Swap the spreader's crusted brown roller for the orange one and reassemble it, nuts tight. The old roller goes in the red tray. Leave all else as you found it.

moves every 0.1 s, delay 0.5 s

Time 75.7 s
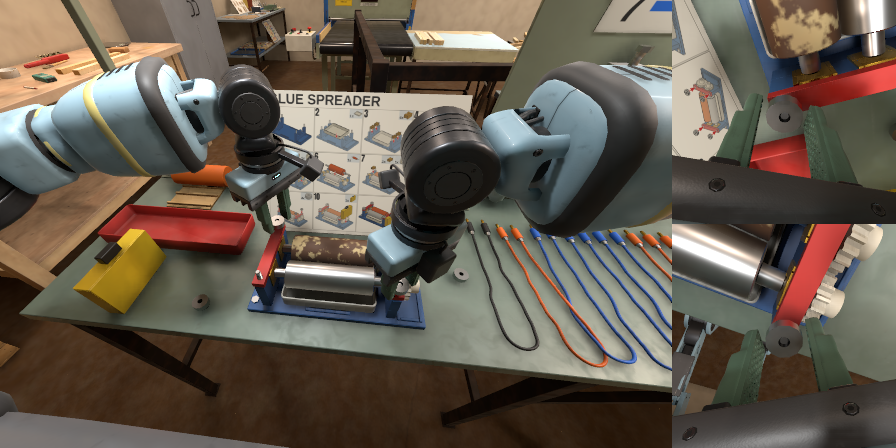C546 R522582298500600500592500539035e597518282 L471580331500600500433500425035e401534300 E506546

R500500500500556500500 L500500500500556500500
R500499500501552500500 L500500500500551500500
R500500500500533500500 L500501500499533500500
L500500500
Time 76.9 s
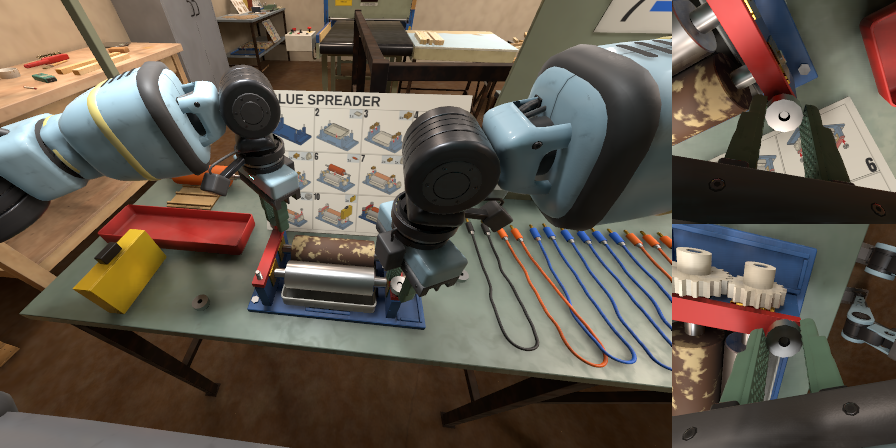C546 R522582297500600500531500405026e594509279 L471580331500600500431500573027e401537300 E506546

R500500500499447500500e503510503 L500500500500447500500e500496500
R500500500499444499500 L500500500500444500500
R500500500499444499500 L500500500501444500500
R500500500499444499500e502510503 L500500500501444500500e501496500
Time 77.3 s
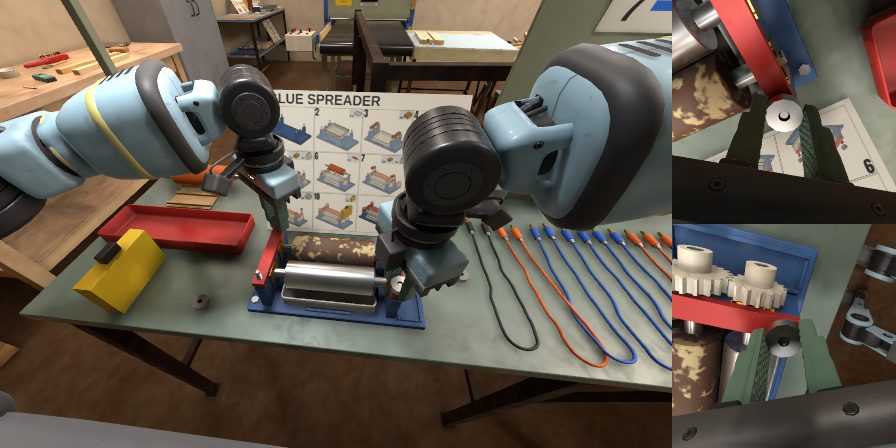C546 R522581297500600500538500407025e594509279 L471580331500600500427500568027e401537300 E506546

R500500500499444499500 L500500500500444500500
R500500500500444499500 L500500500500444500500
R500500500500444498500e499508503 L501500500501444500500e500496499
R500500500500444498500 L501500500501444500500
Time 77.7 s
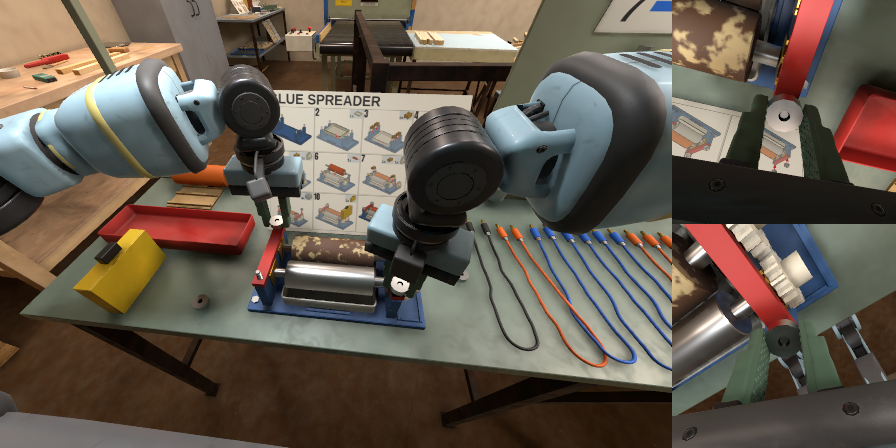C546 R522582297500600500593500462025e596513280 L471580331500600500400500495027e401536300 E506546

R500500500500444498500 L501500500501444500500
R500500500500445499500e499507503 L501500500501445500500e501496501
R500500500500445499500 L501500500501445500500
R500500500500444499500 L501500501501444500500
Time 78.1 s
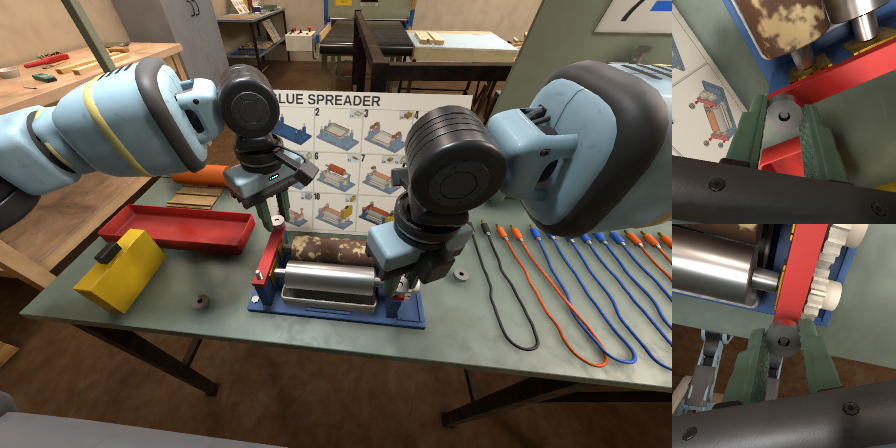C546 R522581297499600500590501543025e597518281 L471580331500600500437500423027e401535300 E506546

R500500500500444499500e499506502 L501500501501444500500e499495499
R500500500500444499500 L501499501501444500500
R500500500500444499500 L501499501501445500500
R500500500501444499500e499505502 L501499501501444501500e500494500
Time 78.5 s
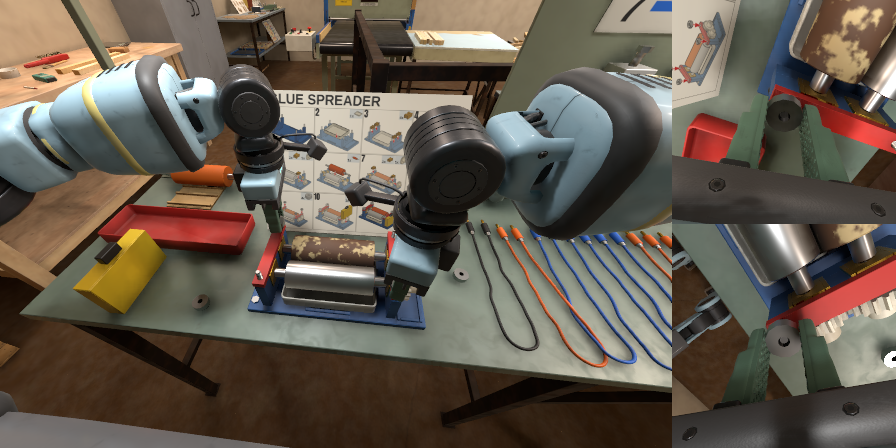C546 R522582298499600500528500596025e598522282 L471580331500600500515500401027e401533300 E506546

R500500500501444499500 L500499501501444501500
R500500500500444499500 L500500501502444501500
R500500500500445499500e499505502 L500500501501444501500e501495499
R500500500500445499500 L500499501501444501500
